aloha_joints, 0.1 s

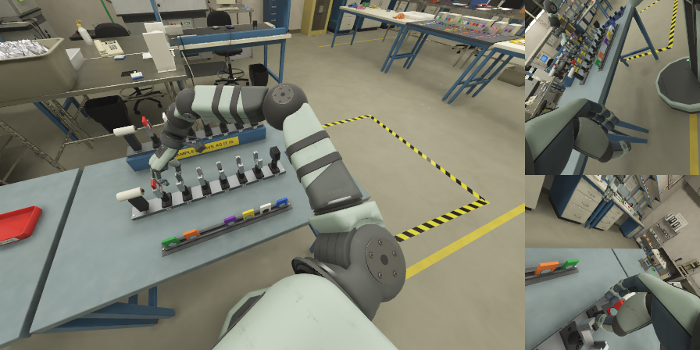R joints 116 23 60 72 36 -48 -105, 557 -59 168, 0 3 -100, 1 100 3, 26, tips 12 20 105, 19 59 106, 5 59 106, -8 34 56. L joints 157 26 -90 115 -65 -47 -100, 197 481 159, -8 9 -99, -61 79 12, 30, tips 13 -18 104, 17 -60 105, 3 -60 105, -11 -61 103. Torso joints 714. Base. Head -41 50. Camera 112 -50 602, 48 -42 -77, -66 -75 0
[2.741, 0.458, -1.566, 2.013, -1.133, -0.824, -1.749, 0.37, 0.013, -0.018, 0.104, 0.017, -0.060, 0.105, 0.003, -0.060, 0.105, -0.011, -0.061, 0.103, 2.016, 0.400, 1.048, 1.263, 0.626, -0.842, -1.841, 0.33, 0.012, 0.020, 0.105, 0.019, 0.059, 0.106, 0.005, 0.059, 0.106, -0.008, 0.034, 0.056, 0.714, 0.000, 0.000, 0.000, -0.715, 0.880]

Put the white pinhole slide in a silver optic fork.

[2.741, 0.460, -1.566, 2.011, -1.133, -0.824, -1.749, 0.37, 0.012, -0.018, 0.104, 0.017, -0.060, 0.105, 0.003, -0.061, 0.106, -0.011, -0.061, 0.102, 2.060, 0.472, 0.978, 1.371, 0.604, -0.924, -1.977, 0.33, 0.012, 0.020, 0.105, 0.019, 0.059, 0.105, 0.005, 0.059, 0.106, -0.008, 0.034, 0.056, 0.714, 0.000, 0.000, 0.001, -0.715, 0.880]
